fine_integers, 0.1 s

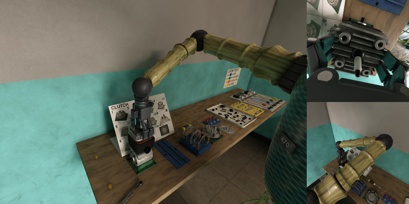R 639 -219 209, 0 0 -100, -77 64 0, 100. Base. Camera 453 347 642, 21 -89 -41, -97 -24 4
63912,-21879,20914,-13391,28383,-5,9974,0,0,0

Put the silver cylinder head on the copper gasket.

64040,-21840,19279,-13364,28406,-17,8760,-9,0,-3
